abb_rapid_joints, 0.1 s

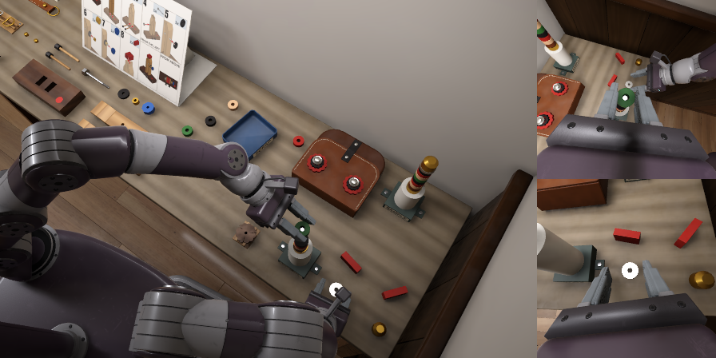R joints 70 19 56 103 110 42 2, 301 -434 51, 68 -1 -73, -1 -100 1, 55. L joints -50 39 -3 92 67 32 84, 350 -322 262, -3 -72 -69, -100 5 -1, 30. Torso joints 755. Base. Camera 99 -408 1104, 35 22 -91, 45 -89 -4
T_ROB_R: MoveAbsJ [69.7,18.8,56.4,103.3,110.0,42.3,1.5], vmax, fine, tool0;
T_ROB_R: g_MoveTo 55.4;
T_ROB_L: MoveAbsJ [-49.6,39.2,-2.6,91.7,66.6,32.3,83.6], vmax, fine, tool0;
T_ROB_L: g_MoveTo 30.5;
Set_torso [755.1];
Set_base [0.0,0.0,0.0];

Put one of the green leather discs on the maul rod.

T_ROB_L: MoveAbsJ [-49.6,39.4,-2.5,91.7,67.0,32.2,83.1], vmax, fine, tool0;
T_ROB_L: g_MoveTo 1.2;
